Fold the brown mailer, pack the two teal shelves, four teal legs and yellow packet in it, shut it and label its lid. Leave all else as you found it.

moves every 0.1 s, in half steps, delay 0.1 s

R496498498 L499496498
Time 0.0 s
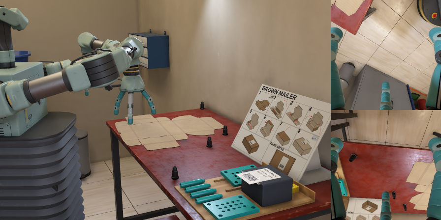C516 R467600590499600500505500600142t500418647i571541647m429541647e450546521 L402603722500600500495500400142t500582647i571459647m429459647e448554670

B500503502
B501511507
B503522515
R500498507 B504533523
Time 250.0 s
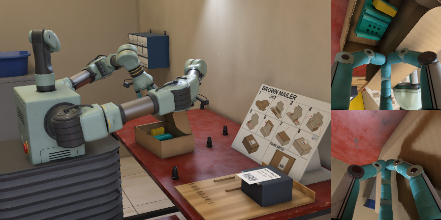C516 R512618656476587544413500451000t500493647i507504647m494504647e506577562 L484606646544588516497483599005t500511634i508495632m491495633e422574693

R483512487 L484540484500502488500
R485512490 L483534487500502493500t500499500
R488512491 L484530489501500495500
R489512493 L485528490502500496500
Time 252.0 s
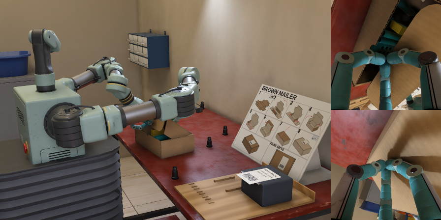C516 R506625653475587543413500450000t500492646i506503646m494504647e509582558 L475629642543582537491463592004t500511634i508495632m493494632e432570686

R492512495 L500528500m498502501e515498486
R492510495m504498497 L500524500e509504492
R494510497 Lm497502502
R494510497m504498498 L500506500
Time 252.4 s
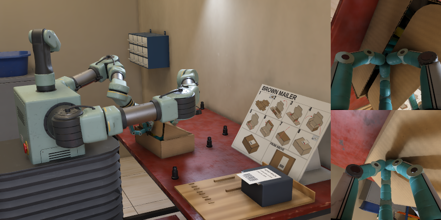C516 R505627652475587543413500450000t500492646i506502646m494504647e510583557 L475633642542581541491459591003t500510633i508495632m493494632e434569684

R494510497i498500499 L497500499499498503500m497503501
R492510495t500503498 L494500497498498504500e498494501
R491512496 L486500492497498506500m496503501
R491514496t500503498i499501499e501522502 L479498492493500509500m496503501
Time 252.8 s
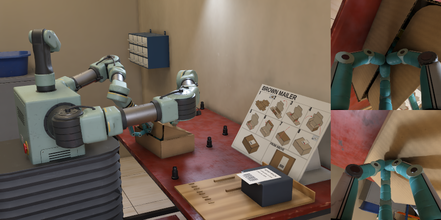C516 R504628652476587543413500450000t500491646i505501645m493503647e510583556 L474635642540582540491460591003t500510633i508495632m493494633e434568683

R491516496501498502500i499502500e501524502 L473490497488500512500
R491518496 L470480508482500513500
R494516497t500503499 L467464526475502512500m499501500
R494514497t500502499 L466452541470502513500m501499499
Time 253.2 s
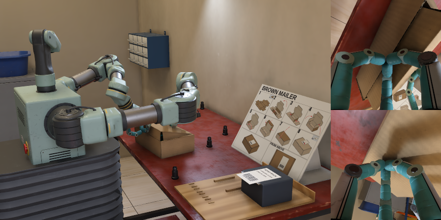C516 R504630651475587543414500450000t500491646i506502645m493504647e510586556 L470633642535587534493466594004t500510633i508495632m489497634e428569688

R495514499i499502500 L466444553468504512500m502498499
R495514499 L467444554466504513500
R497512499 L469446553468504512500
R497510499500500500500 L472450547469504511500
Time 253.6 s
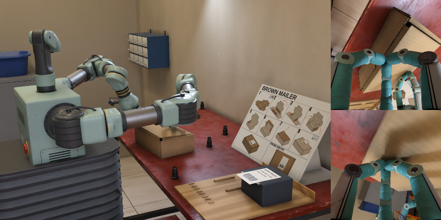C516 R503631651475587543414500450000t500491646i505502644m493504647e510587556 L464625650528595516497484599003t500510633i508495632m491495633e408571700

Rt500507497i494499498m509495495 L477460537475502508500
Rt500511495i489495494m515492491 L485470525482502506500
Rt500512494i488494493m515492490 L491482512490500503500
Rt500512495i488494493m515492491
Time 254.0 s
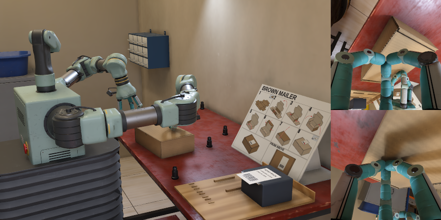C516 R503632651475587543414500450000t500492645i506502645m494503646e510587556 L460619656524597503499497600003t500510633i508495632m491495633e398572704

R498502497i487494493
Rt500501501i500501502m501499500
Rt500502501i499500502
Rt500499500i501501501 L501498497t500496500i497502500m504502500
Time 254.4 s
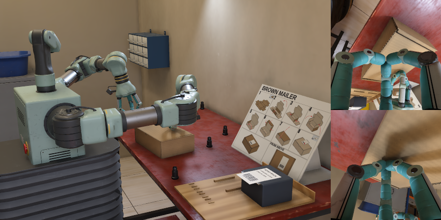C516 R503632651475587544414500450000t500493647i506503646m493504648e511587556 L460618656523597501499499600003t500510633i508495632m491495633e397572704

R498494497t500505497i495497497m509495495 L506502494t500495500i496503500m505502500
R500480496t500510494i490494493m515491491 L516508491498500501500t500495500i496503500m505502500
R503458485501500497500t500513494i487493492m517490489 L531520486497502502500t500498499i497502498m503502498
R509444464502502492500t500512494 L546528480495502503500t500496497i495503496m505503496
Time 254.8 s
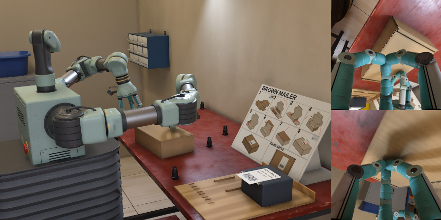C516 R503630651475587543414500450000t500493646i506503646m494503647e511586555 L462620655523597500499500600000t500507634i507496634m493496634e400573704

R520452423503502482500t500508496i491495495m511493493 L556534474494502506500i495503496
R532470384505504474500t500501498i498499498m503498497 L560536472494502506500
R540484356508504465500t500494500i505503500m495502499 L558538473493502504500
R543490345508506463500t500496500i503502500m496502499 L550540478
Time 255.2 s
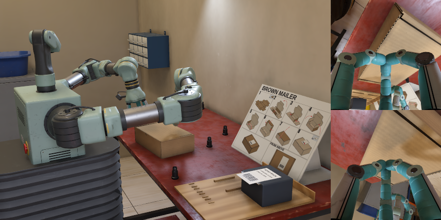C516 R507624638485588545413511451000t500492646i506503646m494504647e514581544 L471625652520598497501503600000t500507634i506496633m493496634e407576701

R540492344507506461500t500493500i506504501m493504500 L530538484497500502500
R540492344505506462500t500496500m495503500 L514536492
R540494347505504462500t500494500i506504500m494503500 L502534496
R542494346505504462500i504502500 L499532498
